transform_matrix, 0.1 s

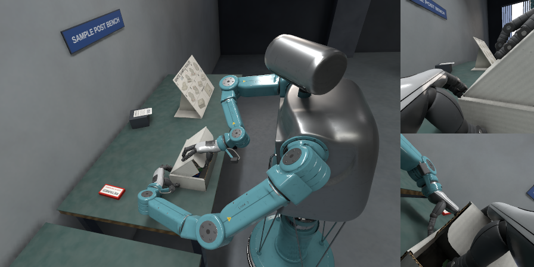R 468 71 921, 48 13 -87, 84 22 50, 80, tips 16 5 126, 21 101 126, 4 98 126. L 565 114 850, -29 -66 -70, -67 66 -34, 66, tips 15 -6 125, 22 -85 126, 4 -88 125. Base. Camera 164 692 1604, 31 -73 -61, -94 -32 -10
right matrix: -0.254 0.839 0.481 0.468 0.967 0.217 0.133 0.071 0.007 0.499 -0.866 0.921; gripper: 0.080; thumb: 0.016 0.005 0.126; index: 0.021 0.101 0.126; middle: 0.004 0.098 0.126
left matrix: -0.685 -0.668 -0.292 0.565 -0.365 0.661 -0.655 0.114 0.630 -0.342 -0.697 0.850; gripper: 0.066; thumb: 0.015 -0.006 0.125; index: 0.022 -0.085 0.126; middle: 0.004 -0.088 0.125
base: 0.000 0.000 0.000

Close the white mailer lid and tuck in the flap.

right matrix: -0.259 0.840 0.476 0.466 0.966 0.224 0.131 0.070 0.003 0.493 -0.870 0.917; gripper: 0.031; thumb: 0.016 0.034 0.124; index: 0.020 0.079 0.129; middle: 0.005 0.083 0.125
left matrix: -0.686 -0.668 -0.289 0.565 -0.366 0.660 -0.657 0.113 0.629 -0.345 -0.697 0.849; gripper: 0.065; thumb: 0.015 -0.007 0.125; index: 0.021 -0.087 0.125; middle: 0.004 -0.089 0.125
